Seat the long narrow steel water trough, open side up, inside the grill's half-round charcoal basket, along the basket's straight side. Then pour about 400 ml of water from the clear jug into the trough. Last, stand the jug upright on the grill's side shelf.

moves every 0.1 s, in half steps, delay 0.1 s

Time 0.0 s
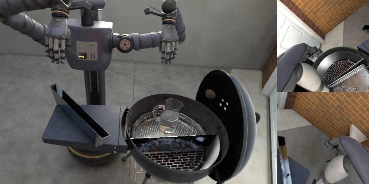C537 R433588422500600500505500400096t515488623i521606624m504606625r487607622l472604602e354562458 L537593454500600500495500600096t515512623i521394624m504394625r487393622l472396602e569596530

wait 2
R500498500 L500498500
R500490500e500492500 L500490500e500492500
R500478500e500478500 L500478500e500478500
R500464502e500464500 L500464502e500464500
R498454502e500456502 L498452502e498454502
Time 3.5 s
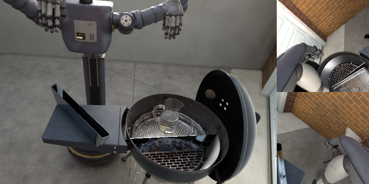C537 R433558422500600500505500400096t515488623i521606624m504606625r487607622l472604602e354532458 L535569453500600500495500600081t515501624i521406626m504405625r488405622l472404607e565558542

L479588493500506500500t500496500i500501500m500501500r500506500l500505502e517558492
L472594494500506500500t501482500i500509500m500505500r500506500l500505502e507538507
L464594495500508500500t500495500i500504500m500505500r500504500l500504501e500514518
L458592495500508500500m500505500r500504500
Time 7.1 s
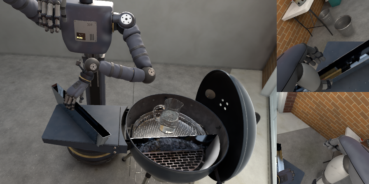C537 R433558422500600500505500400096t515488623i521606624m504606625r487607622l472604602e354532458 L433664432500600500570500571051t515484624i521419626m504418625r488417622l472415609e525636473

L500538500
L500528500
L500514502
hold
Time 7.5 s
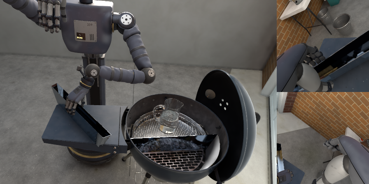C537 R433558422500600500505500400096t515488623i521606624m504606625r487607622l472604602e354532458 L433670432500600500570500571055t515488624i521418625m504418625r488417622l472415609e525638475

L500500500
hold
Lt500495500i500505500m500505500r500505500l500505500
hold
Lt500495500i500505500m500505500r500505500l500504500
Lt500496500i500505500m500505500r500505500l500504500
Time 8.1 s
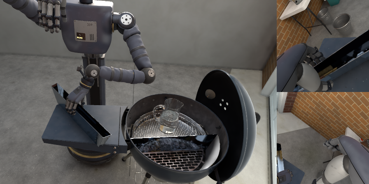C537 R433558422500600500505500400096t515488623i521606624m504606625r487607622l472604602e354532458 L433671432500600500570500571047t515484624i521422625m504422625r488421622l472420609e525638475

Lt500496500i500505500m500505500r500505500l500505500
Lt500496500i500505500m500505500r500505500
Lt500496500i500505500m500505500r500505500l500504500
Lt500496500i500505500m500505500r500505500l500505500
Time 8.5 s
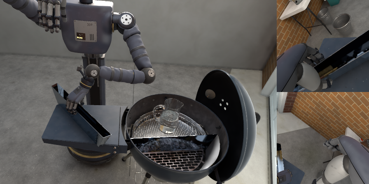C537 R433558422500600500505500400096t515488623i521606624m504606625r487607622l472604602e354532458 L433670432500600500570500571037t515480625i521428625m504428625r488427622l472425609e525638475

Lt500494499i500503500m500502500r500505500l500506500
Lt502475493i500511497m500505498r500504499
Lt504459484i499519494m500510496r500505498
Lt505454479i499523492m500512495r500507498l500503500
